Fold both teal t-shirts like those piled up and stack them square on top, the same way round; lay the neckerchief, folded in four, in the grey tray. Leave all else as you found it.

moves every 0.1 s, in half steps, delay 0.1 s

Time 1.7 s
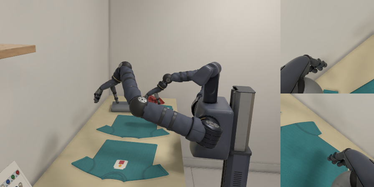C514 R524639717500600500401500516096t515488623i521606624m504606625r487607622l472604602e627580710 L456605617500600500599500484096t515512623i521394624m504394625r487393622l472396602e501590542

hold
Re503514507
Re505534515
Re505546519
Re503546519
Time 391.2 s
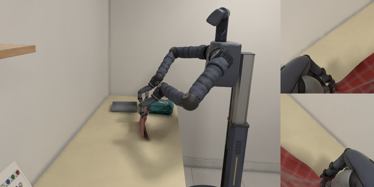C514 R508640735494600500400494496000t514538624i521550626m505548625r487547622l472549609e570552797 L509640657495600499600505504000t518459624i523447626m503454624r487453622l472451609e566593582

R478476498498500512500 L478476500500498512500
R474480499498500510500 L474480499500500510500
R469482501500500510500 L470482499500500510500
R470484499500500510500 L468484496498500510500t501472486
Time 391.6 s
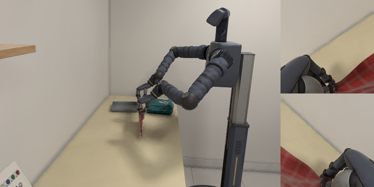C514 R503634735486599499401486496000t514538624i521550626m505548625r487547622l472549609e571551798 L505634657487599499599513504000t518460624i523447626m503454624r487453622l472451609e565592582

R468486496500500510500 L468486498498500510500
R468488496498500510500 L468488498501500508500
R470490499499500508500e492500490 L470490499501500508500
R470492499501500508500e490496490 L472492499501500508500
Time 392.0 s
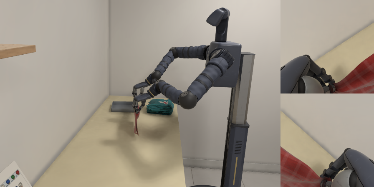C514 R495631735479598499402479496000t514538624i521550626m505548625r487547622l472549609e570552796 L497631657480598499598520504000t518460624i523447626m503454624r487453622l472451609e563592583

R474492497501500508500 L474494499501500508500e491494503
R480496499 L480496499
L488496498
R498500502
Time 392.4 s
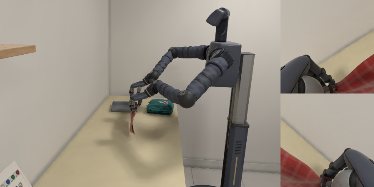C514 R489630734474597499403474496000t514538624i521550626m505548625r487547622l472549609e568552794 L491630656475597499597525504000t518460624i523447626m503454624r487453622l472451609e562590584

hold
hold
L502500500
hold
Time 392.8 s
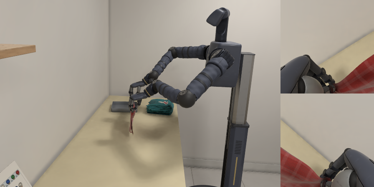C514 R489630735474597499403474496000t514538624i521550626m505548625r487547622l472549609e568552794 L491630656475597499597525504000t518460624i523447626m503454624r487453622l472451609e562590584

hold
hold
hold
hold
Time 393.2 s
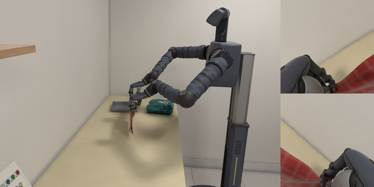C514 R489630735474597499403474496000t514538624i521550626m505548625r487547622l472549609e568552794 L491630656475597499597525504000t518460624i523447626m503454624r487453622l472451609e562590584

hold
hold
hold
hold
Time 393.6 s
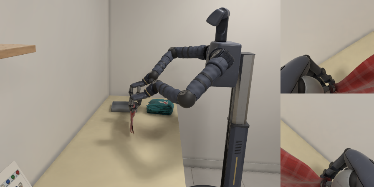C514 R489630735474597499403474496000t514538624i521550626m505548625r487547622l472549609e568552794 L491630656475597499597525504000t518460624i523447626m503454624r487453622l472451609e562590584

hold
hold
hold
hold
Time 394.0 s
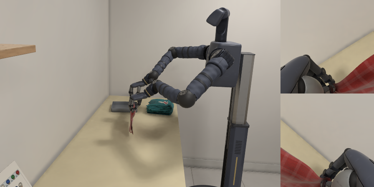C514 R489630735474597499403474496000t514538624i521550626m505548625r487547622l472549609e568552794 L491630657475597499597525504000t518460624i523447626m503454624r487453622l472451609e562590584

hold
hold
R500508500500500502500 L500508500500500502500
R500516500 L500516500
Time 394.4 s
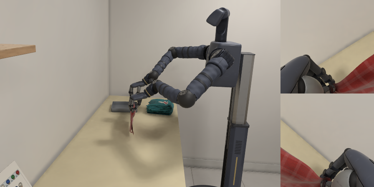C514 R489630735474597499404474496000t514538624i521550626m505548625r487547622l472549609e568552794 L491630656475597499597525504000t518460624i523447626m503454624r487453622l472451609e562590584

R500522500500500502500 L500522500500500502500
R500522500500500502500 L498522500
R500522500499500504500 L500522500500500502500
R504522499499500504500 L504522501499500504500
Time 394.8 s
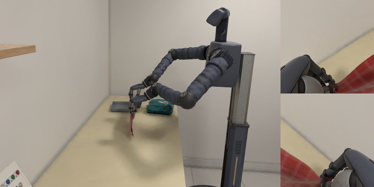C514 R489635735473596499404473496000t514538624i521550626m505548625r487547622l472549609e568555794 L491635656473596499596527504000t518460624i523447626m503454624r487453622l472451609e563592585

R508524499499500504500 L508522499499500506500
R514524500499500506500 L514524500501500506500
R520522501501500506500 L520524500501500506500
R526522503501500506500 L526524501499500506500
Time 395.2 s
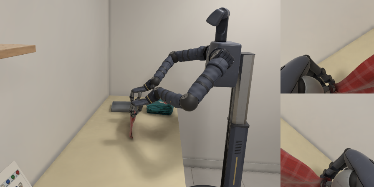C514 R491640735469595498405469496000t514538624i521550626m505548625r487547622l472549609e569561794 L493640657470595499595530504000t518460624i523447626m503454624r487453622l472451609e565595585

R530524501499500508500 L530524501499500508500
R532526502499500508500e517524509 L532524504501500508500
R532524502501500508500e513520506 L532524502501500506500e517512497
R530524501501500506500 L530526501499500506500e515510497
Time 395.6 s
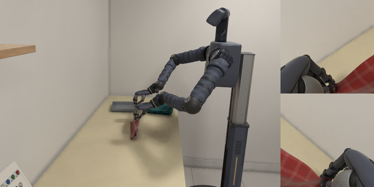C514 R497645735464593498407464496000t514538624i521550626m506548625r487547622l472549609e573566796 L499645657465594499593535504000t518460624i523447626m503454624r487453622l472451609e570598584

R530526501499500506500 L528526501499500508500e518512499
R530528501499500508500 L530526501499500508500
R530526501499500508500 L530524501501498508500
R530526501499500506500 L532526502501500506500
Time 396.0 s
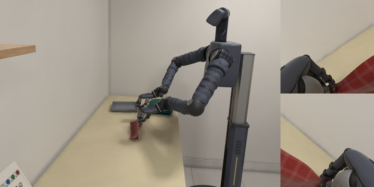C514 R504651735459591498409459496000t514538624i521550626m506548625r487547622l472549609e576571797 L505650657459591498591541504000t518460624i523447626m503454624r487453622l472451609e574601583

R530526501501500506500 L532526502499500506500
R532526502501500508500 L532526502499500508500
R532526502499500508500 L532526502501500508500
R532526502499500508500 L532526502499500506500
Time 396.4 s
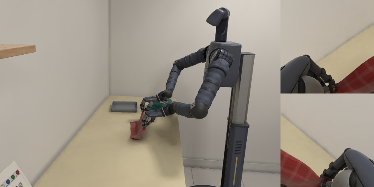C514 R510656735454589498411454496000t514538624i521550626m506548625r487547622l472549609e581577798 L512656657454589498589546504000t518460624i523447626m503454624r487453622l472451609e579605584

R534526502501500508500e513520498 L532526502499500506500e513512504
R534524502501500506500 L532524502501500508500
R530524501499500506500 L532524502501500508500
R530524501499500506500 L532524502499500506500
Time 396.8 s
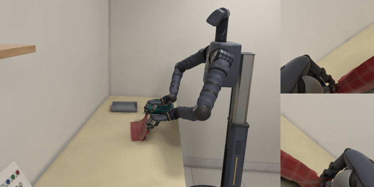C514 R517661736449586498414449496000t514538624i521550626m506548625r487547622l472549609e584582797 L519661658450586498586550504000t518460624i523447626m503454624r487453622l472451609e583607584

R530524501501500506500 L532524502499500504500
R530522501 L530522501499500504500
R530522501499500504500 L528522501499500504500
R530522501499500504500e509514495 L528522503501500504500
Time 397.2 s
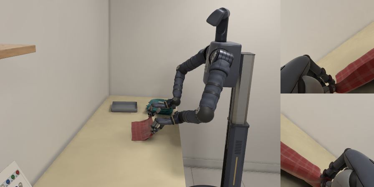C514 R524666736446584498416446496000t514538624i521550626m506548625r487547622l472549609e587587797 L526666658446584497584554503000t518460624i523447626m503454624r487453622l472451609e587610585

R528520501499500504500 L528520503501500504500
R526518501499500504500 L526518501499500504500
R526518503499500504500 L526518501499500504500
R526518503501500504500 L526518501499500504500e509508508
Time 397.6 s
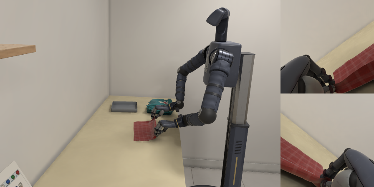C514 R530670736443582497418443497000t514538624i521550626m506548625r487547622l472549609e590590796 L532671658444583498583556504000t518460624i523447626m503454624r487453622l472451609e591612587

R524516502501500504500 L526516501499500504500e507506507
R524514500 L522514502
R520512500500500502500 L522514500
R520512501 L520510501
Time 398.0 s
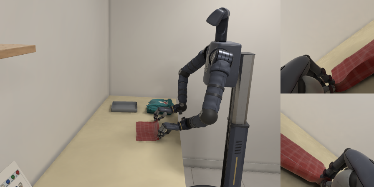C514 R535674737441581498419441496000t514538624i521550626m506548625r487547622l472549609e592593795 L537674659442581497581558503000t518460624i523447626m503454624r487453622l472451609e593614588

R518510501 L518508501
R516508501 L516508501
R510504500 L510506500
hold
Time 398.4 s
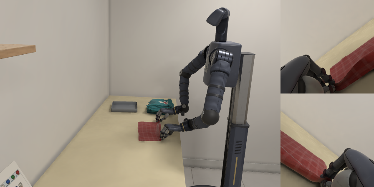C514 R539676737441581498419441496000t514538624i521550626m506548625r487547622l472549609e594595795 L540676659442581497581558503000t518460624i523447626m503454624r487453622l472451609e595615589

R500500500
hold
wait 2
R502500500499500506500 L502500500501500506500
R504500501500500512500 L502500500500500512500
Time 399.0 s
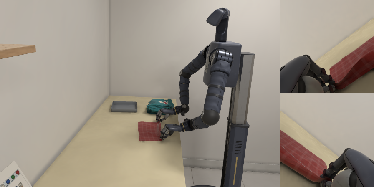C514 R539676737441580497420441496000t514538624i521550626m506548625r487547622l472549609e594595795 L541676659442581497581558503000t518460624i523447626m503454624r487453622l472451609e596615589

R506500499499500516500e500514488 L506502501499500516500
R506500499499500518500 L508502501499500518500
R506502501499500518500 L506500499499500520500
R506502501499500518500 L506500499499500518500
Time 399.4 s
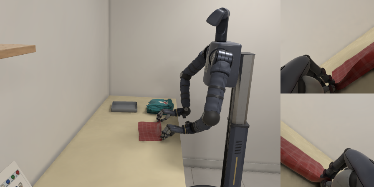C514 R540676737431573497427431497000t514538624i521550626m506548625r487547622l472549609e595598792 L541676659432573497573568503000t518460624i523447626m503454624r487453622l472451609e597617591

R506500499499500516500 L506502501499498516500
R504500501500500514500 L504502501500498514500
L502500500
L500500498500500502500
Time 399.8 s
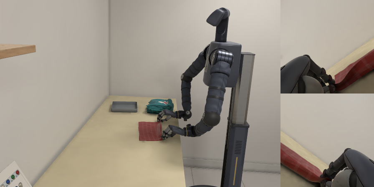C514 R540676737424565497435424497000t514538624i521550626m506548625r487547622l472549609e597601790 L542676659424565496565576503000t518460624i523447626m503454624r487453622l472451609e599619594

hold
hold
hold
R502498500t504526488i498485493m499494496r500502500l500502500 L502498500t501476489i496517493m502504498r500497500l500498500
Rt503511495i500498498m499504499r499510501l499507501 L502496500t499491496i498504498m501494500r500490501l499492501
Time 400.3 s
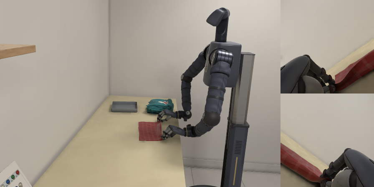C514 R540676737424565497436424497000t514538624i521550626m506548625r487547622l472549609e597602789 L542676659424565496565576503000t518460624i523447626m503454624r487453622l472451609e599619594

R502496500t501495499i499511500m499510500r500513500l499516501 L502496500t498507500i497490500m500486501r500485501l499486501
R502496498t501489501i498516501m500515501r500515499 L502498500t497513501i495487500m500483501r500483501l501487500
R502496500t501486501i498516500m500514500r501510499 L502498500t499516501i498486499m501485500r500490499l501489499
R504496501t500492501i499508500m500508500r500506500l501506499 L504496501t499509501i499493499m501492500r500495499
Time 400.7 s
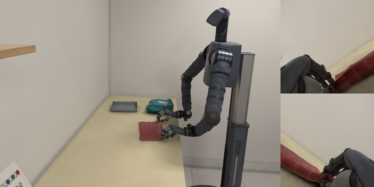C514 R541675737424565497436424497008t515535623i522559626m504558625r487560622l471563610e597601790 L543675659424565496565576503008t516464624i522441626m503442625r487439623l471439610e599619594

R506498501t500498500i500502499 L506498499t500502500l500496500
R510500500i500499500 L510500500
R514500500 L514500500
R514500500 L516498501
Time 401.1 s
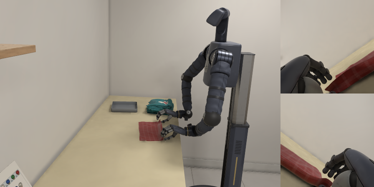C514 R542674737424565497436424497024t515528624i521566625m504566625r487566622l472568609e597601790 L544675659424565496565576503023t515472624i521434625m504434625r487434622l472432609e600619594

R516500501 L516498501e500500500
R516498501 L514498500
R516498501 L514498500
R516496501500500498500 L516496501500500498500
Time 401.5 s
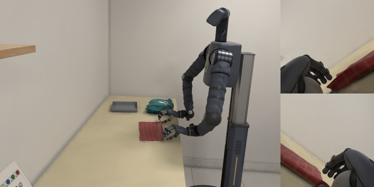C514 R545674737424565497436424497023t515528624i521566626m504566625r487566622l472569609e599602791 L547674659424565496565576503023t515472624i521434625m504434625r487434622l472432609e600619594

R514490500499500492500 L514490500499500492500
R512482500500500486500e496476522 L512482500500500486500
R510474500501500484500e494470525 L510476502501500484500
R508472499501500484500 L508472501501500484500
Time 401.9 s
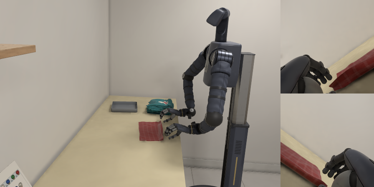C514 R549672737428569497431427497023t515528624i521566626m504566625r487566622l472569609e600599794 L551672659428569496569572503023t515472624i521434625m504434625r487434622l472432609e601618591

R506472501500500486500 L508472501500500486500
R506476501500500490500 L506476499500502488500
R504486501 L504486499
R500494500500500498500
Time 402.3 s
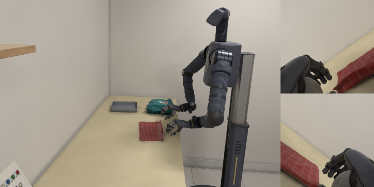C514 R551667737435576497424435497023t515528624i521566626m504566625r487566622l472569609e600593799 L553667659436577497577564503023t515472624i521434625m504434625r487434622l472432609e601615587

hold
L500500502
hold
hold
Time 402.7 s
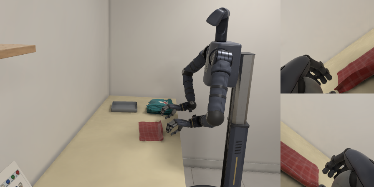C514 R551666737436577497423436497023t515528624i521566626m504566625r487566622l472569609e600592800 L553666659436577497577564503023t515472624i521434625m504434625r487434622l472432609e601615586

R492496501503490494500t500491500i500508500m500509500r500509500l500508500 L491498503501498494500t500497500r500502500l500502500
R483490503506480489500t500485500i500514500m500514500r500514500l501512500 L483494505502498490500t500492499i500502500m500501500
R479486504506476487500t500487500r500513500 L479492506500500486500t500498500i500499500m499500500
R479488502504474487500l500507500e507458530 L476494508501500484500t500494498i500503499m500502499
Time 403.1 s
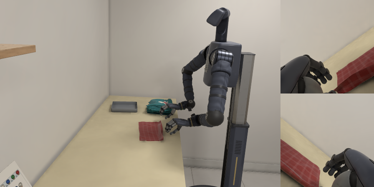C514 R549665737439579495421439490038t515520624i521573626m504574625r487574622l472576609e599588802 L551666660439579497579561504020t515469624i521434625m504434625r487435622l472433609e600615586

R479488502504474487500m500502500e509460528 L476492510501500482500t500503500i500502500m500502500
R479488502506474487500 L476494510501500480500
R478488500506476487500 L474494510501500480500
R478490500506476487500 L472496509501500480500e471492503
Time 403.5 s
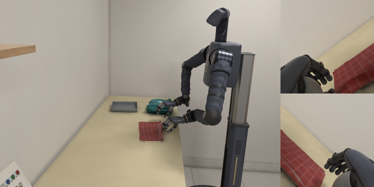C514 R545663738449585487419448472052t515513624i521580626m504580625r487581622l473583609e599579808 L546665662451587498587550504017t515468624i521436625m504436625r487436622l472433609e597614586

R476492500506476487500 L472496509500500478500
R476492500506476487500 L472496509500500476500
R476492498504476487500 L474498512502500476500
R476492498505476485500e495478505 L474498512502500476500
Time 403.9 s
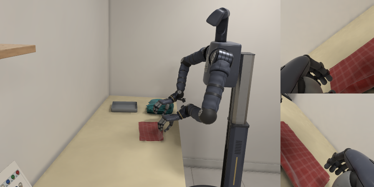C514 R540661737461590483421458455052t515513624i521580626m504580625r487581622l473583609e597572810 L541664664466594498594534504018t515470624i521437625m504436625r487436622l472434609e591613587

R474494499507476485500 L474502510502500476500
R474496497506474487500 L472506509502500478500
R474496496506474487500 L472510509502500478500
R474496496506476487500 L472514509500500478500
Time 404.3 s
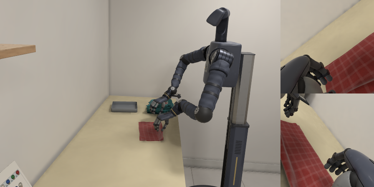C514 R535660737474595481427468439052t515513624i521580626m504580625r487581622l473583609e594567810 L536665667483599499598517505018t515470624i521437625m504436625r487436622l472434609e586612589

R472498495508476491500 L478516510500500480500
R472500495507474493500 L480518509501500480500
R473500491509474495500 L485520505501500480500
R473500489509474495500e484520485 L489518502501500482500
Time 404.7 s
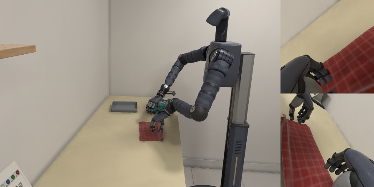C514 R529660736485597482439477425052t515513624i521580626m504580625r487581622l473583609e591567808 L531669669499600500600501505018t515470624i521437625m504436625r487436622l472434609e581611593

R470498485509472495500e481524480 L496518499e487496504
R472502485509474495500 L498516498
R471500483509474495500 L500516498500500500500
R471502483509474495500 L502518500
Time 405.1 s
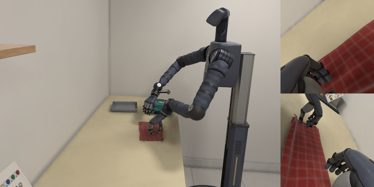C514 R523660733491599487454484412052t515513624i521580626m504580625r487581622l473583609e586571804 L530673669507600500600493505018t515470624i521437625m504436625r487436622l472434609e578611594

R467500480509474495500 L502516500
R467502478509474495500 L500516500
R465502478509472497500 L500514500
R469504480509474497500 L500512500
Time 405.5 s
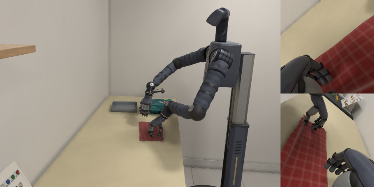C514 R517660729497600492473492404052t515513624i521580626m504580625r487581622l473583609e577574796 L530676669508600500600492505018t515470624i521437625m504436625r487436622l472434609e579611595

R482502487507486497500
Li500499500r500502500l500503500
Lt500496499i500501500m500501500r500505500l500506500
R500500502 Lt500494499i500502500
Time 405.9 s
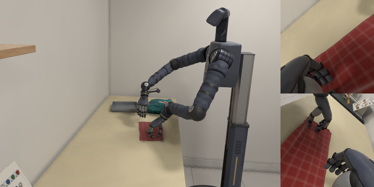C514 R512661727500600497484497401052t515513624i521580626m504580625r487581622l473583609e571574790 L530677669507600500600493505018t515470624i521437625m504437625r487436622l472434609e579612595

Lt500494499
Lt500503501i500498501m500499501r500496500l501495500
Lt500514502i500487501m500489501r500488500l499487500
L506502499t500522501i500476500m500483500r500482500l500483501
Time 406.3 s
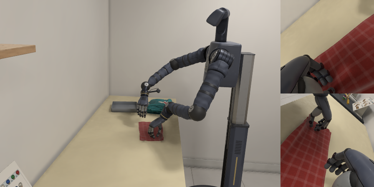C514 R512661727500600497484497401052t515513624i521580626m504580625r487581622l473583609e571574790 L530678669507600500600493505012t515465623i521439625m504438625r487440622l472438610e579612595

L508504499t500521500i500470499m500475499r500479500l500484500
L508504499i500473498m500476498r500486500l502489499
L506504499t499511500i500480498m500482499l501492499
L507504497t500504500m500490499
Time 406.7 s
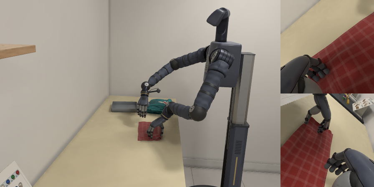C514 R513661727499600497484496401052t515513624i521580626m504580625r487581622l473583609e571574790 L531677669507600500600493505060t515488624i521412624m504413624r487417622l472418610e580612595

L508504499t500501500i500497500m500496500l500497500
L508502499t500499500i500509502m500499501l500499500
L508502499i500513502m500503502
L508502499t500499500i500512502m500506502
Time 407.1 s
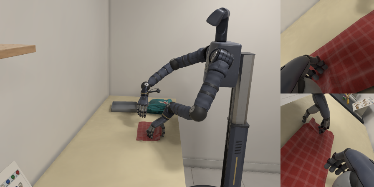C514 R512661727500600497484496401052t515513624i521580626m504580625r487581622l473583609e571575790 L533677669507600500600493505073t515492624i521404624m504404623r487415622l473413609e581612595

L510504500i500509501m500507502
L510504500i500507500m500506501
L511504498m499506501
L511504498i500503500
